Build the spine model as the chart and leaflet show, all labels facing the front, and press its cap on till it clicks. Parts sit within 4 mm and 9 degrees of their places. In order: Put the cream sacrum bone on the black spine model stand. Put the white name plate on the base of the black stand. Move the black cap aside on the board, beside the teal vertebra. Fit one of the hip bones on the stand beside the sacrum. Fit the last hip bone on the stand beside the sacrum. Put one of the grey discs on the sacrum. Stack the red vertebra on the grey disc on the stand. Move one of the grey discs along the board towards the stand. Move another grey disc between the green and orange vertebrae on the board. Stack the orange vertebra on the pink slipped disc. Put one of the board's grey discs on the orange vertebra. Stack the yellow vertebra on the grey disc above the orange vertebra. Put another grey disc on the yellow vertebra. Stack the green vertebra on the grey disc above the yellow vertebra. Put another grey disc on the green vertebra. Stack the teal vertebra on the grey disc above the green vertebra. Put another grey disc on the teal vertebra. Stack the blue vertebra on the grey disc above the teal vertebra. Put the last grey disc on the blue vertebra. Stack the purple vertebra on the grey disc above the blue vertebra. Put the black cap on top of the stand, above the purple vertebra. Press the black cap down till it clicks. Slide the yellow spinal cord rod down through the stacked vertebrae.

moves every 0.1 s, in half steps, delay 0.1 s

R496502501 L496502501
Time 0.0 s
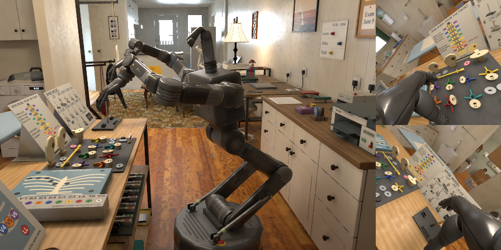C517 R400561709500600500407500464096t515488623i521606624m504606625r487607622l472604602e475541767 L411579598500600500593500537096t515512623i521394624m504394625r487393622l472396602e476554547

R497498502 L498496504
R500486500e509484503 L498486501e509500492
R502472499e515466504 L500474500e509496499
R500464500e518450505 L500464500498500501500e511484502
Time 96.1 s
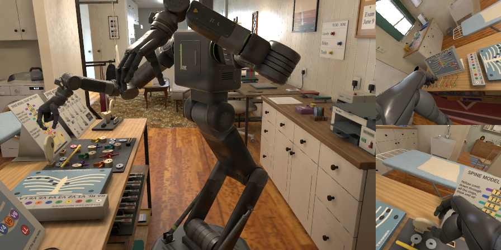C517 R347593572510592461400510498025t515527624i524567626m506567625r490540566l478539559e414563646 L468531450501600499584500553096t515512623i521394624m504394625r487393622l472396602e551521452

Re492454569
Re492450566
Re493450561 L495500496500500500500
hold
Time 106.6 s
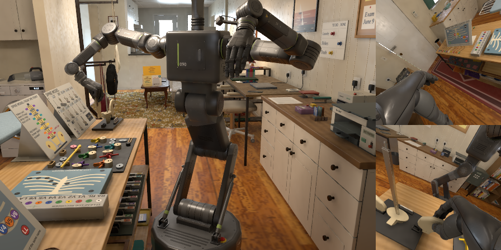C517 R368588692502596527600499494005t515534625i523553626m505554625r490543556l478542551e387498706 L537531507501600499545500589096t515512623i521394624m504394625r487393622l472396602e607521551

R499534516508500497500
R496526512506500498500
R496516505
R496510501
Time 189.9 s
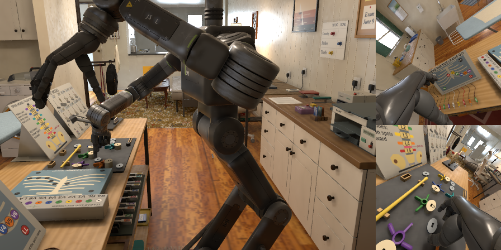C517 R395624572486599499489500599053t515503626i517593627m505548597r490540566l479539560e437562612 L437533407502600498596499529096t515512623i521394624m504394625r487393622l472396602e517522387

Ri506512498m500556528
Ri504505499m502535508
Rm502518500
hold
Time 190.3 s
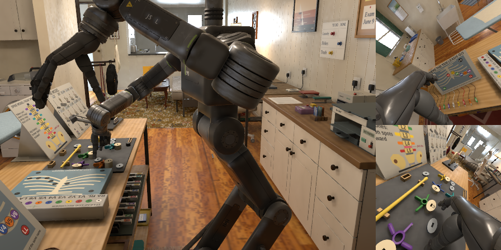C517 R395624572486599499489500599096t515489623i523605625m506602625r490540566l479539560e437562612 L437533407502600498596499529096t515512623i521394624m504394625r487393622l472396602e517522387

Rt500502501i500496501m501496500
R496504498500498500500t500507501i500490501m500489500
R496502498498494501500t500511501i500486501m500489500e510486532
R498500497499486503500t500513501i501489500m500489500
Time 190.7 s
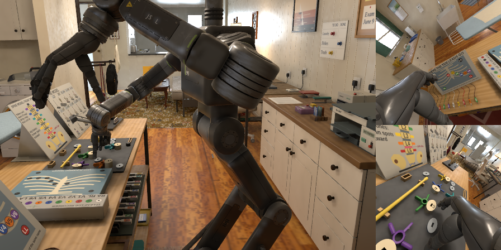C517 R395623572486599498485500599084t515496624i523593626m506595626r490540566l479539560e436561612 L437533407502600498596499529096t515512623i521394624m504394625r487393622l472396602e517522387

R499496496499478503500i501490500m500488500
R501492494499466503500i500496500m500495500
R501490494498458504500t500503498i500496500m500495500
R501490494498454504500t500500499i500501500m500499500
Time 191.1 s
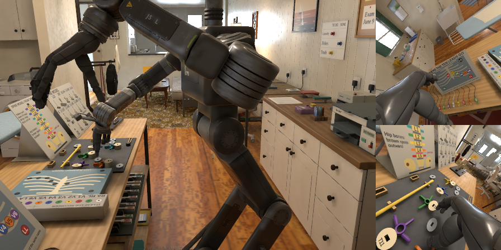C517 R396621570484599494464500593068t515504625i524587626m506587626r490540566l479539560e438558617 L437533407502600498596499529096t515512623i521394624m504394625r487393622l472396602e517522387

R501490494498452504500t500502500i500497500m500495499r500500499l500500499
R501490494496450505500t500501500i500499500m500499500r500500501l501500500e526454562
R503490493496450505500i500501500r500500501
R500488493496448505500t500506500i500499500m500498500r500500499l500500499
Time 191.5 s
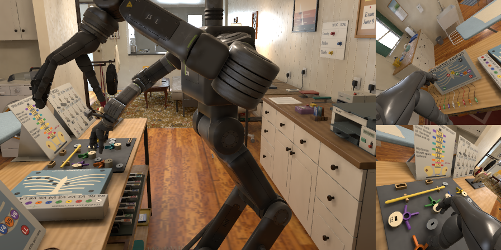C517 R397617569484598486433500574064t515506625i524585626m506584625r490540566l479539560e440551626 L437533407502600498596499529096t515512623i521394624m504394625r487393622l472396602e517522387

R500490493495446503500t500501500m501500500r500500499l500501500
R500490493495446503500t500501500i500500499m500499500
R501490494495444503500t500505500i500498500m500498500r500500499l500500499
R500490493494444502500t500502500i500499500m500501500r500500501l500500501
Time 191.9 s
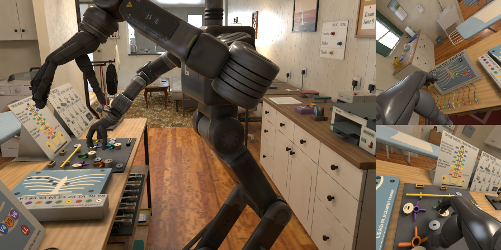C517 R398614567490597477407499537058t515510625i524584625m506582625r490540565l479539559e446543635 L437533408502600498596499529096t515512623i521394624m504394625r487393622l472396602e517522387

R500490493492442503500t500501500i500499500
R499490491491442501500m500502500l500500501
R499492491493442500500
R499494491494442499500
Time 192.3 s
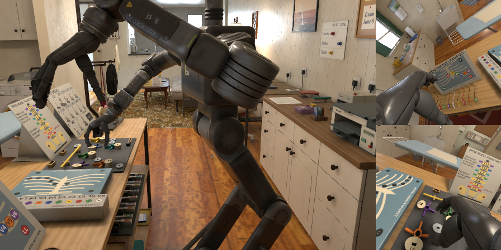C517 R400611564501595469400499495059t515510625i524584625m506584625r490540566l478539560e450535642 L437533408502600498596499529096t515512623i521394624m504394625r487393622l472396602e517522387

R499496491494442499500
R496496491493448497500
R494500492493454497500e511456516
R495502493496458498500
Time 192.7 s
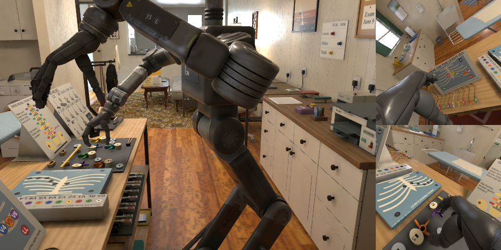C517 R401610562514594468409499459059t515510625i524584625m506584625r490540566l478539560e449529642 L437533408502600498596499529096t515512623i521394624m504394625r487393622l472396602e517522387

R497504495496464498500
R497508495498466497500
R495510496499466498500
R498510494498464497500
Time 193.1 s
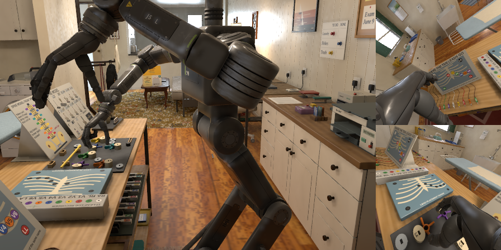C517 R402610560522593471420500440059t515510625i524584625m506584625r490540566l478539560e444527640 L437533408502600498596499529096t515512623i521394624m504394625r487393622l472396602e517522387

R502512492497460495500e521514512
R500512490497456495500e515518507
R498516490497452495500
R496516488495448496500
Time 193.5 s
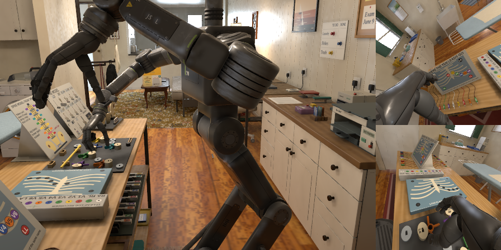C517 R403612558533592477442500418059t515510625i524584625m506584625r490540566l478539560e441533636 L437532408502600498596499529096t515512623i521394624m504394625r487393622l472396602e517522387

R498520487497448495500
R498522490498450497500
R496522491499452496500
R497522492499456496500
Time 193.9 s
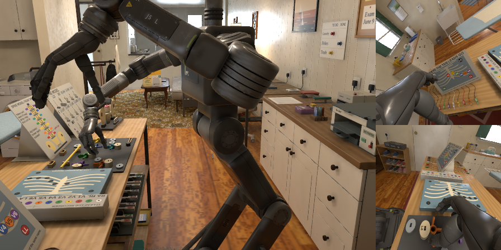C517 R404616555543590491480499402059t515510625i524584625m506584625r490540566l478539560e434540626 L437533408502600498596499529096t515512623i521394624m504394625r487393622l472396602e517522387

R495520493499462496500
R494518495502470496500
R494514495501478497500
R493512497502486499500e503484515
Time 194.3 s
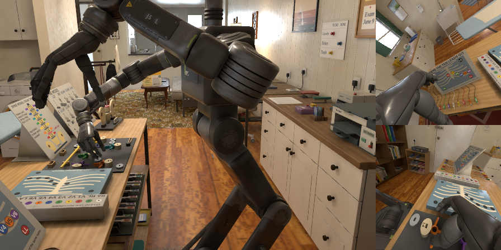C517 R405618554546589499499499400059t515510625i524584625m506584625r490540566l478539560e429544617 L437533407502600498596499529096t515512623i521394624m504394625r487393622l472396602e517522387

R493510500502492499500
hold
hold
R498512501
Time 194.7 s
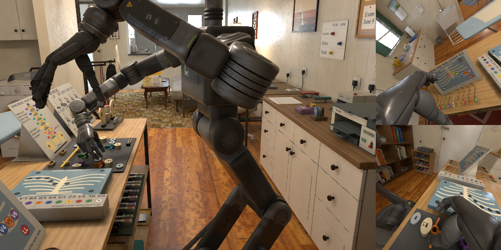C517 R405618554547588501503500400059t515510625i524584625m506584625r490540566l478539560e428544616 L437533407502600498596499529096t515512623i521394624m504394625r487393622l472396602e517522387

R505518504
R517532507500498500500
R527544511
R522548507
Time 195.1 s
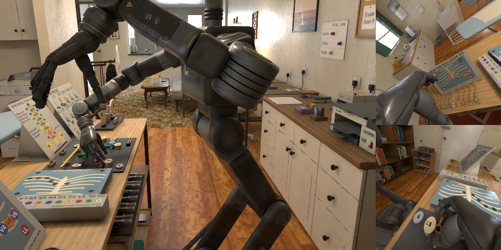C517 R409623556546589501504500400059t515510625i524584625m506584625r490540566l478539560e430546617 L437533407502600498596499529096t515512623i521394624m504394625r487393622l472396602e517522387

R508544504t500503500i500497500m500497500
R498534501t500505500i500495500m500495500
R494522502i500495500m500495500
Rt500504500i500495500m500495500
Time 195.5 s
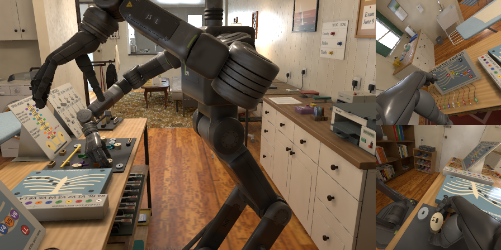C517 R411629556547589501504500400051t515514625i524580625m506580625r490540566l478539560e431549616 L437533407502600498596499529096t515512623i521394624m504394625r487393622l472396602e517522387

R494508502t500504500i500495500m500495500
Rt500504500i500495500m500495500
Rt500504500i500495500m500495500
Rt500501500i499500500m500499500
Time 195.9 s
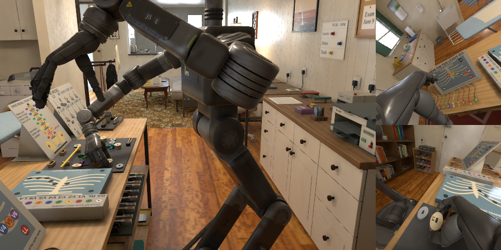C517 R411629556546589501504500400045t515515625i524575625m506575626r490540566l478539560e431549616 L437533407502600498596499529096t515512623i521394624m504394625r487393622l472396602e517522387

Rt501507499i499498500m500497499r500500499l501500499
Rt501515497i499495499m500495498r500500497l501500497
R494500502t501523495i499490498m500490497
R493488500t501525494i499488497m500488496r500500497
R486464497t502526494i499486497m499485496r500500497l501500497
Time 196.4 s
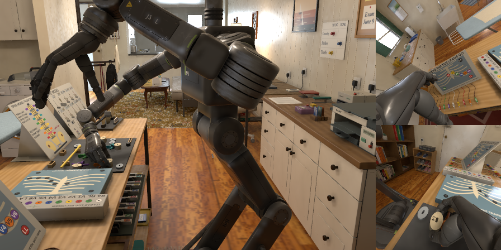C517 R411628556546589501504500400042t515518624i523575625m506575625r490540563l479539557e431548617 L437533407502600498596499529096t515512623i521394624m504394625r487393622l472396602e517522387

R479438495500502500500e514446551
R464412491499504503500r500500497e508436550
R451396485499504503500i499489498r500500497l500500498e506434544
R445390484501504502500t501523495i499491499m501488497l500500498e506440537
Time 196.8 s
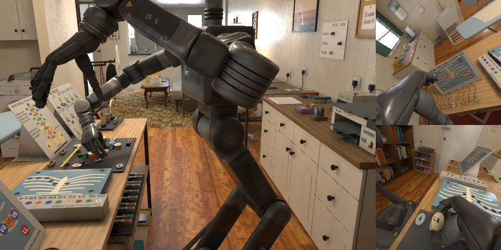C517 R405610554545589500502499400040t515518624i524572625m505574625r490540560l479539554e429539620 L437533408502600498596499529096t515512623i521394624m504394625r487393622l472396602e517522387

R441388482501504502500t501518496i499494499m501490497r500501497l500500498e504440531
R441388482499504503500l500501498e505442528
R441388482499506503500e502444523
R439386482499506503500r499501499
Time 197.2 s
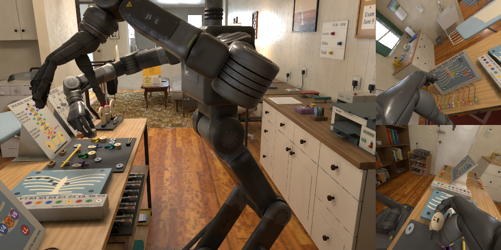C517 R396588551543590499499499400041t515518624i524572625m506575625r490541557l479540552e425529618 L436533407502600498596499529096t515512623i521394624m504394625r487393622l472396602e517522387

R440388481502504503500
R440386481502504503500r499501499l500501499
R440390483499504503500e500442507
R445404484499504503500
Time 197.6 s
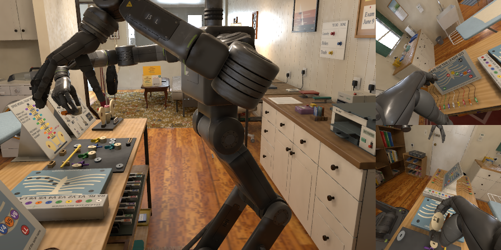C517 R385563547541591498495500400041t515518624i524572625m506575625r490542556l478541551e420520612 L437533407502600498596499529096t515512623i521394624m504394625r487393622l472396602e517522387

R452420487501504502500t500518497r500502499
R462442490
R471462493
R481482496
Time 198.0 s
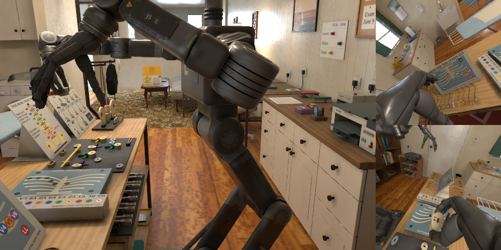C517 R377546544540592497493500400041t515518624i524572625m506575625r490543556l478541551e416514605 L437533407502600498596499529096t515512623i521394624m504394625r487393622l472396602e517522387

R484494499
hold
R488500501
hold
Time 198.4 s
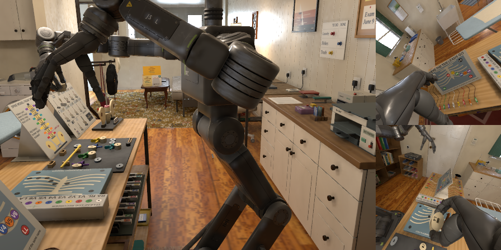C517 R376545544540592497493500400041t515518624i524572625m506575625r490543556l478541551e416513604 L437533407502600498596499529096t515512623i521394624m504394625r487393622l472396602e517522387

hold
hold
B499497500
B498491500
B496485500
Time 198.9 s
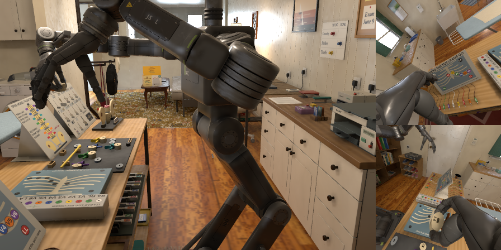C517 R376545545539592498493500400041t515518624i524572625m506575625r490543556l478541551e416513606 L437533409502600498596499530096t515512623i521394624m504394625r487393622l472396602e517522388

R488504508498502501500 B494479500
B492473500
B491467500
B490462500
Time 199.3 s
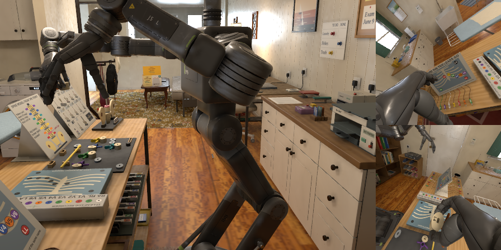C517 R376545557539592497492500400041t515518624i524572625m506575625r490543556l478541551e416514619 L436532421502600498596499529096t515512623i521394624m504394625r487393622l472396602e517522400

B488458500
Rt502519496 B487453500
B486448500
B485445500
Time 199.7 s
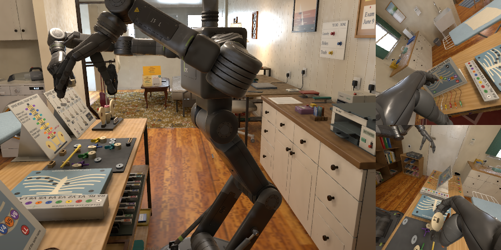C517 R376545578539592497492500400041t515518624i524572625m506575625r490543556l478541551e415514640 L436533442502600498596499529096t515512623i521394624m504394625r487393622l472396602e516522421

B484441500
B483438499
B482437499
B482434500
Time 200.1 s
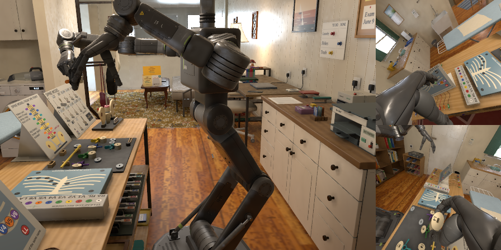C517 R375545607539592496492500400041t515518624i524572625m506575625r490543556l478541551e415514668 L435533470502600498596499529096t515512623i521394624m504394625r487393622l472396602e515522449

B482432501
B482433500
B481432500
B481433500
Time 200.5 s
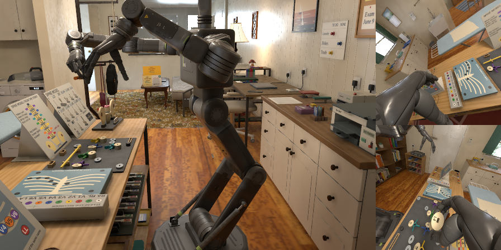C517 R374545638539592496492500400041t515518624i524572625m506575625r490543556l478541551e414514698 L434533501502600498596499529096t515512623i521394624m504394625r487393622l472396602e514522480

B482434500
B482436499
B483437500
B484441500
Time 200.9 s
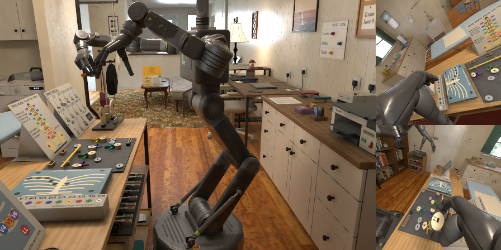C517 R373545668539592496492499400041t515518624i524572625m506575625r490543556l478541551e413514728 L433533531502600498596499529096t515512623i521394624m504394625r487393622l472396602e514522510

B485444500
B486447500
R522484480 B487452500
R520490484501498502500 B487456500
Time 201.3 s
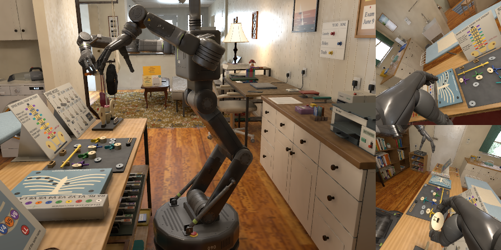C517 R371545693539592496492499400041t515518624i524572625m506575625r490543556l478541551e413512755 L431532556502600497596499529096t515512623i521394624m504394625r487393622l472396602e519520534

R507500493 B489461500
B491467500
B493472499
B494477500
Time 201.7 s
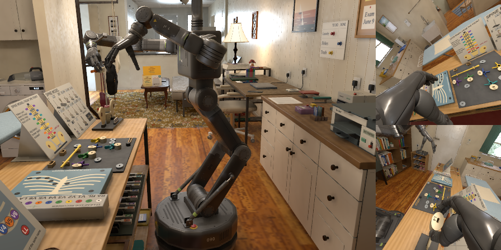C517 R371545710539592496492499400041t515518624i524572625m506575625r490543556l478541551e413513771 L431532573502600498596499529096t515512623i521394624m504394625r487393622l472396602e518520550

B495483500
B497489500
Rt500518497i498493499m500489497
hold
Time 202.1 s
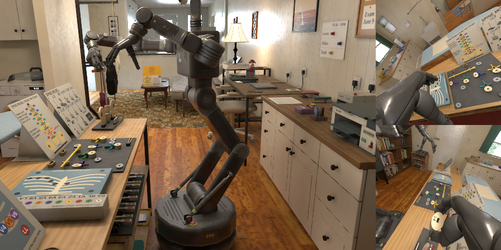C517 R372545714539592496492499400041t515518624i524572625m506575625r490543556l478541551e413513776 L432532577501600497596500529096t515512623i521394624m504394625r487393622l472396602e518520555

hold
hold
hold
hold
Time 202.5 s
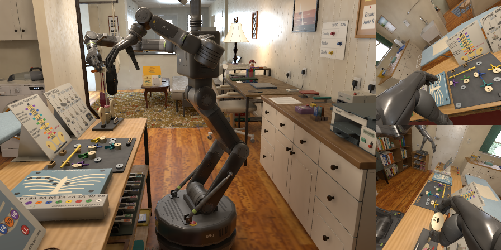C517 R372545713539592497492500400041t515518624i524572625m506575625r490543556l478541551e413513776 L431532577502600498596499529096t515512623i521394624m504394625r487393622l472396602e518520555

hold
hold
hold
hold
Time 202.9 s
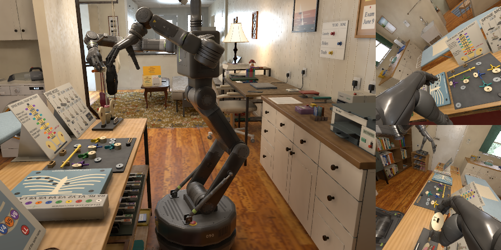C517 R372545713539592497492499400041t515518624i524572625m506575625r490543556l478541551e413513776 L431532577501600498596499529096t515512623i521394624m504394625r487393622l472396602e518520555

hold
R498502497 L499504496
hold
hold
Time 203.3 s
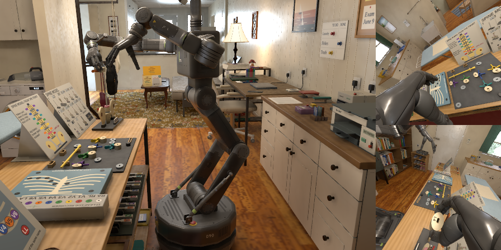C517 R372545713539592496492499400041t515518624i524572625m506575625r490543556l478541551e413513777 L432532577501600498596499529096t515512623i521394624m504394625r487393622l472396602e518520555

R496502498
hold
R496502501
R496502505
R495504518
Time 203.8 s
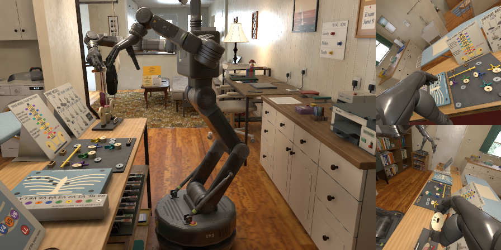C517 R372545714539592497492500400041t515518624i524572625m506575625r490543556l478541551e413513777 L431532576502600498596499529096t515512623i521394624m504394625r487393622l472396602e518520555

R495508538500502500500
R493508549501502502500
R492506545
R493504529500500500500
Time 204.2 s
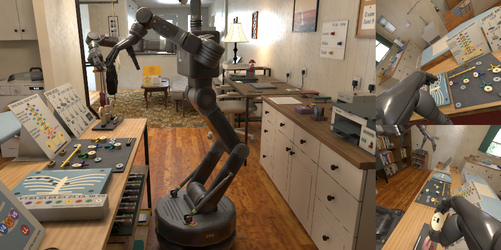C517 R371546724538592496491500400041t515518624i524572625m506575625r490543556l478541551e416514782 L431532577501600498596499529096t515512623i521394624m504394625r487393622l472396602e518520555

R495504513
R497506502 L497504495
R497510499
R496516498
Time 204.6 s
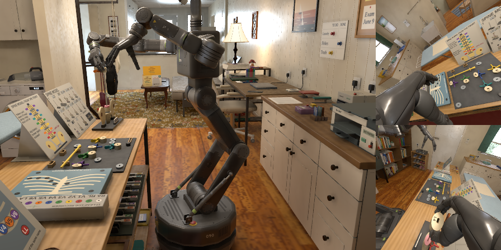C517 R371547726538592496491499400041t515518624i524572625m506575625r490543556l478541551e416514783 L431532576502600498596499529096t515512623i521394624m504394625r487393622l472396602e518520555

R496526498
R496528498
R496522498
R496512498
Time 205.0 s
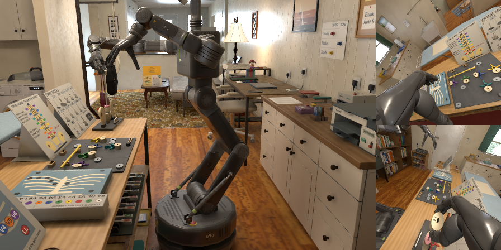C517 R371552726539592496491499400041t515518624i524573625m506575625r490543556l478541551e416516783 L431532577502600498596499529096t515512623i521394624m504394625r487393622l472396602e518520555

Rt501518496
hold
hold
R496512498
R496526498
